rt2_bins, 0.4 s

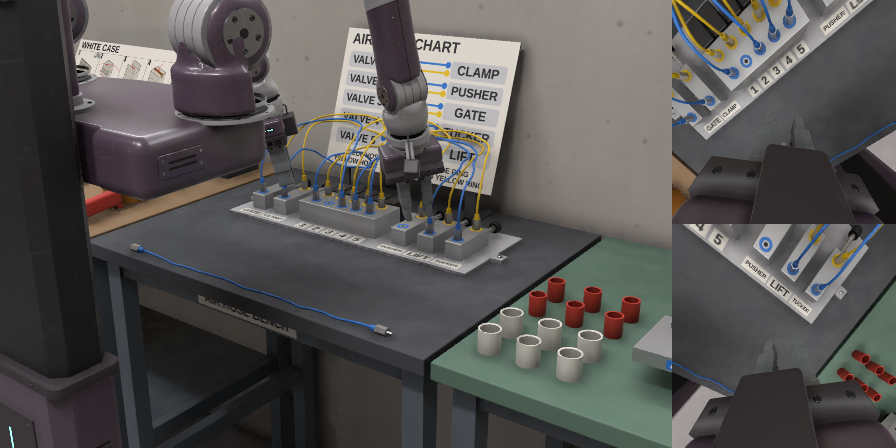R 435 -244 133, 27 5 -96, 71 -68 17, 24. L 440 55 137, 20 -13 -97, -75 -65 -6, 24. Base. Camera -730 -1020 621, 73 59 -34, 63 -78 -2

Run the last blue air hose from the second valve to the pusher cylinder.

0 96 116 130 93 158 152 191 95 162 128 164 157 95 191 128 128 128
